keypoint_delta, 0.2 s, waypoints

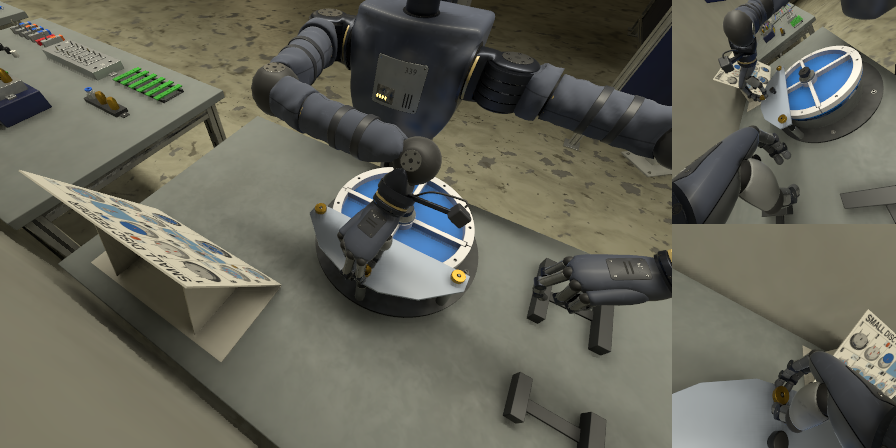R 63 508 277, 1 100 0, -74 1 -67, 19, tips 14 30 124, 24 63 126, 6 65 125, -10 42 56, -22 41 51. L 381 469 211, 0 100 0, 96 0 -27, 36, tips 15 -21 124, 24 -72 126, 6 -72 126, -10 -40 66, -21 -39 59. Base. Camera 641, 1 80 60, 100 -1 0

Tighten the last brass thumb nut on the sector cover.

R501499501505501516493501485t500491500i499510500m500509500r500499502l500499502 L500500500505500499496500502t500500500i500500500m500500500r500500500l500500500 B500500501
